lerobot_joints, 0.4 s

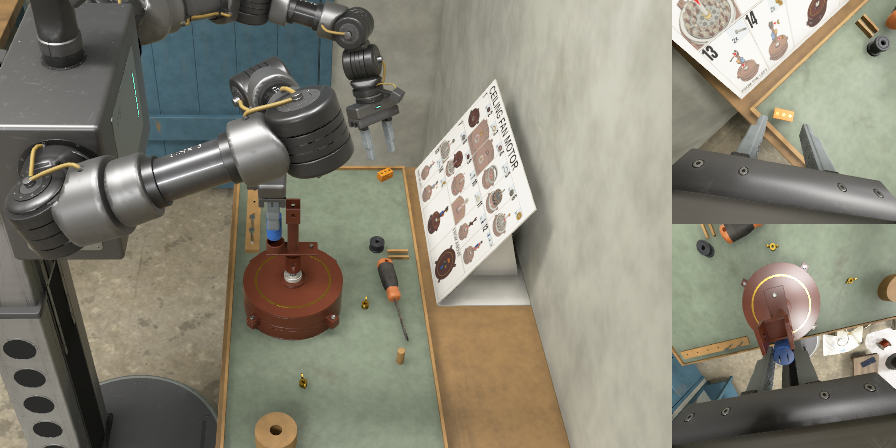R joints 111 1 -102 122 -69 11 31, 370 -17 244, 0 1 -100, -1 -100 -1, 26. L joints 67 51 -77 72 -60 5 51, 606 386 78, 24 -37 -90, -83 -55 0, 46. Torso joints 811. Base. Camera 405 -1148 1294, 5 73 -69, 100 -4 4
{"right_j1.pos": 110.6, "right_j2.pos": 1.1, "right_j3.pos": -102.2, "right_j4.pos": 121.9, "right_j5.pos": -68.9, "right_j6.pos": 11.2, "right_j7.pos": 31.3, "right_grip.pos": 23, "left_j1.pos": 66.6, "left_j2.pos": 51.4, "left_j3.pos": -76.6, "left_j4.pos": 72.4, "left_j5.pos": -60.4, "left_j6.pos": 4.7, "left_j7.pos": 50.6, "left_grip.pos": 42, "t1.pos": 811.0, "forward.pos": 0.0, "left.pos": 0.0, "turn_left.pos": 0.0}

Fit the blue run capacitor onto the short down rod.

{"right_j1.pos": 109.5, "right_j2.pos": 1.1, "right_j3.pos": -103.0, "right_j4.pos": 121.6, "right_j5.pos": -68.8, "right_j6.pos": 10.0, "right_j7.pos": 30.7, "right_grip.pos": 19, "left_j1.pos": 66.6, "left_j2.pos": 51.4, "left_j3.pos": -76.6, "left_j4.pos": 72.5, "left_j5.pos": -60.4, "left_j6.pos": 4.7, "left_j7.pos": 50.6, "left_grip.pos": 42, "t1.pos": 811.0, "forward.pos": 0.0, "left.pos": 0.0, "turn_left.pos": 0.0}
